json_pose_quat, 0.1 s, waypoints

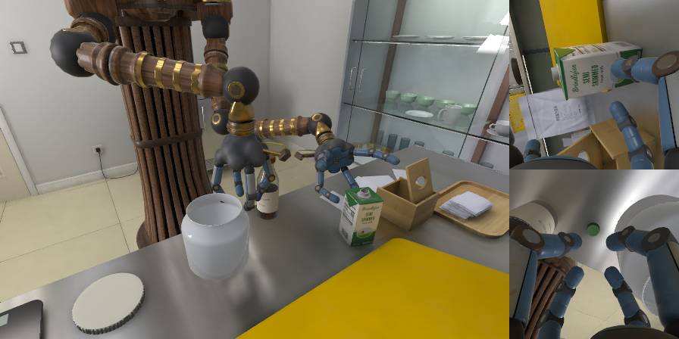R 832 -71 116, 0 0 -100, -26 -97 0, 50, tips 0 -35 179, 34 0 179, 0 35 179, -34 0 179. L 950 200 105, 84 -39 -38, -54 -53 -66, 161, tips 0 42 178, 139 0 161, 0 -139 161, -46 0 179. Camera 1351 -370 508, -75 48 -46, 54 84 -1
{"right": {"position": [0.832, -0.071, 0.116], "rotation": [0.001, 0.991, -0.132, 0.000], "gripper": 0.050, "thumb": [0.000, -0.035, 0.179], "index": [0.034, 0.000, 0.179], "middle": [0.000, 0.035, 0.179], "ring": [-0.034, 0.000, 0.179]}, "left": {"position": [0.950, 0.200, 0.105], "rotation": [0.099, -0.680, 0.476, -0.549], "gripper": 0.161, "thumb": [0.000, 0.042, 0.178], "index": [0.139, 0.000, 0.161], "middle": [0.000, -0.139, 0.161], "ring": [-0.046, 0.000, 0.179]}}

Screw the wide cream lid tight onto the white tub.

{"right": {"rotation": [0.000, 0.991, -0.135, -0.002], "thumb": [0.000, -0.035, 0.178], "ring": [-0.035, 0.000, 0.179]}, "left": {"position": [0.950, 0.199, 0.105], "rotation": [0.099, -0.678, 0.475, -0.552], "gripper": 0.163, "index": [0.138, 0.000, 0.161], "ring": [-0.045, 0.000, 0.179]}}
